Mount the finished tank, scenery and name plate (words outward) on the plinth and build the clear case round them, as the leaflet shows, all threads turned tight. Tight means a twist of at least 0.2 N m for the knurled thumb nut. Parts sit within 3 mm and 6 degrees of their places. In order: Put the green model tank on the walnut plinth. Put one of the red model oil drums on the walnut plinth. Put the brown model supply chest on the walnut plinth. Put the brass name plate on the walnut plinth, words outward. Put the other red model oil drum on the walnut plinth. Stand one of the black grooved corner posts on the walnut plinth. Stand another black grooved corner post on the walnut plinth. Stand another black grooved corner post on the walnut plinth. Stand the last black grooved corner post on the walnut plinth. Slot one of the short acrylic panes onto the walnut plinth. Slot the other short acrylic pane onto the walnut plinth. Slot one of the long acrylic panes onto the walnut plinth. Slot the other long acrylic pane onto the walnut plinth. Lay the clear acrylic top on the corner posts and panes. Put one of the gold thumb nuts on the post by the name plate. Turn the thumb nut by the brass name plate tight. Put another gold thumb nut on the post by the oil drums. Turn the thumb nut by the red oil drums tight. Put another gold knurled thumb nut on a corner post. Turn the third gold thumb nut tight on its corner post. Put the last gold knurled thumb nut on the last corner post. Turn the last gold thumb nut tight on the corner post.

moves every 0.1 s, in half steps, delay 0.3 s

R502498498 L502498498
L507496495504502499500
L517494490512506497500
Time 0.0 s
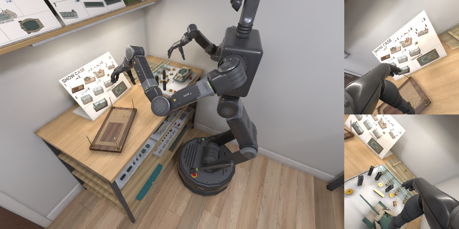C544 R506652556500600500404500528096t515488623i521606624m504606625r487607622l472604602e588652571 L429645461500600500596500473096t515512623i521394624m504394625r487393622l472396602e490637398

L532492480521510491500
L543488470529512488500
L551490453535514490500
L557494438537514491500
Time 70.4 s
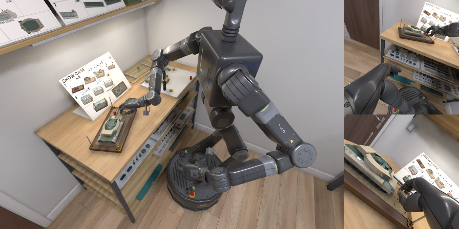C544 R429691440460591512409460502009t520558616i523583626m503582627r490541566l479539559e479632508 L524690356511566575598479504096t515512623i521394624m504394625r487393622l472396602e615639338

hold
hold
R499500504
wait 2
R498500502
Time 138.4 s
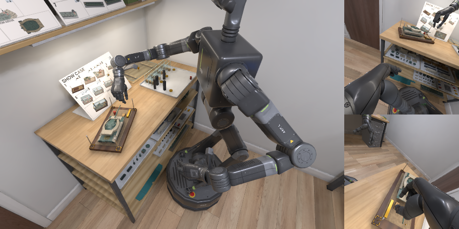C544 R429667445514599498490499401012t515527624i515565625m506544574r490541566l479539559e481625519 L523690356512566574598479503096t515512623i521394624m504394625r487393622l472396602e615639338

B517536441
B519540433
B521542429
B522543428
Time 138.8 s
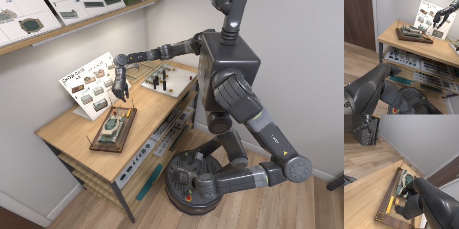C544 R429667449513599496478499402013t515527625i515566626m506544574r490541566l479539559e487625517 L512690350520566573597479492096t515512623i521394624m504394625r487393622l472396602e604639324

R499500504 B521542429
B519539435
B516534443
B513529452
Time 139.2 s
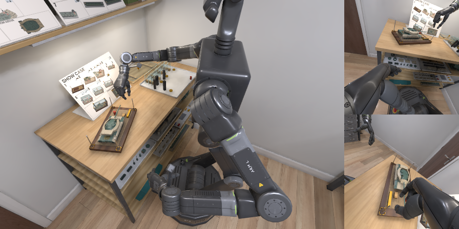C544 R429667456512599494458500409013t515527625i515566626m506544574r490541566l479539559e501625510 L489690340535566567593479471096t515512623i521394624m504394625r487393622l472396602e574639297

B510521466
B506512480
hold
hold
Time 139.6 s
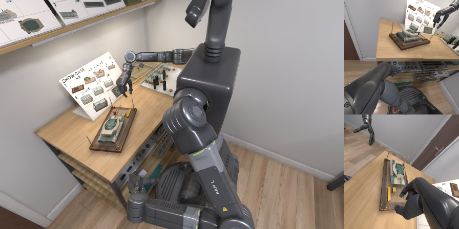C544 R431667461511599492444500417013t515527625i515566626m506544574r490541566l479539559e511625502 L470690337546565560587479456096t515512623i521394624m504394625r487393622l472396602e545639279

hold
hold
hold
hold
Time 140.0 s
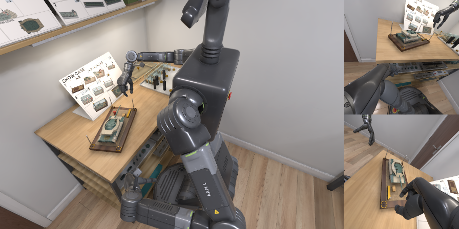C544 R431668462511599491442499419013t515527625i515566626m506544574r490541566l479539559e513625500 L468690338547566559586479454096t515512623i521394624m504394625r487393622l472396602e539639276

hold
hold
hold
R518498516500500502500
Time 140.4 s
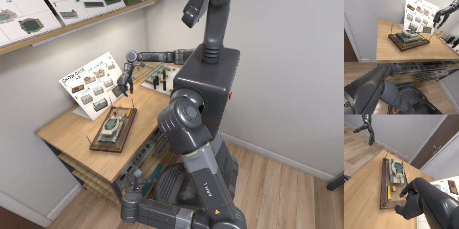C544 R431667462511599492442500419013t515527625i515566626m506544574r490541566l479539559e513625500 L468690337547566559587479454096t515512623i521394624m504394625r487393622l472396602e539639276

R537498534502502504500
R562500557505502505500
R577500569505504505500
R586500578505504505500
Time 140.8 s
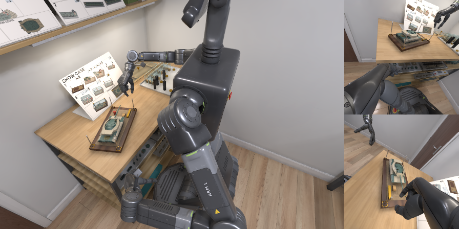C544 R433667464510599492442499419013t515527625i515566626m506544574r490541566l479539559e514625501 L468690337547566559587479454096t515512623i521394624m504394625r487393622l472396602e539639276

R589500580505504505500
R587498580505502507500
R586498578505502507500
R584500576505502507500
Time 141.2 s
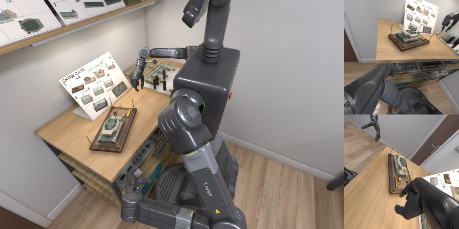C544 R448667477505600495440500420013t515527625i515566626m506544574r490541566l479539559e531623508 L468690338547566559587479454096t515512623i521394624m504394625r487393622l472396602e539639276

R586500578507504505500
R584500578507504505500
R584500578505504505500
R584500576505502505500
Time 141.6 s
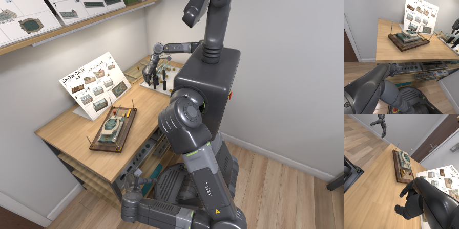C544 R468667495499600500438499422013t515527625i515566626m506544574r490541566l479539559e557612514 L468690338547566559587479454096t515512623i521394624m504394625r487393622l472396602e539639276

R584498578505502505500
R584498578507504507500
R584500578507504507500
R586500576507502505500
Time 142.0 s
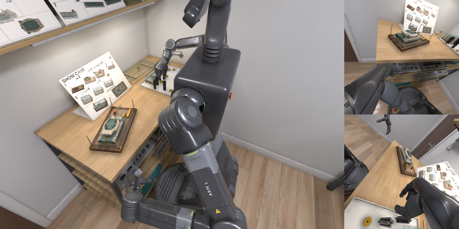C544 R483667509495600503437500423013t515527625i515566626m506544574r490541566l479539559e569601514 L469690338547566559587479455096t515512623i521394624m504394625r487393622l472396602e539639276

R584500576507502505500
R584498578507504505500
R584500576507504505500
R586498576507502507500
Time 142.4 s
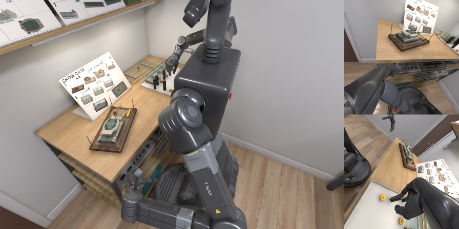C544 R503667527490599509435500424013t515527625i515566626m506544574r490541566l479539559e578582511 L469690338547566559587479455096t515512623i521394624m504394625r487393622l472396602e539639276

R584498576507502507500
R584498578507502505500
R582504576507504505500
R577522569505504505500
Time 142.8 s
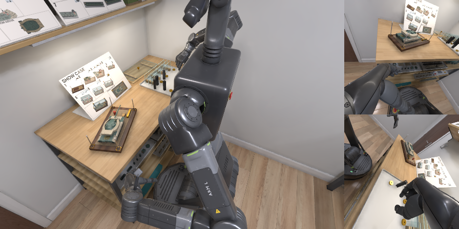C544 R518667541486598512433500426013t515527625i515566626m506544574r490541566l479539559e581577509 L469690338547566559587479455096t515512623i521394624m504394625r487393622l472396602e539639276

R566544558504502503500
R539574535504500501500
R514596514
R500592500
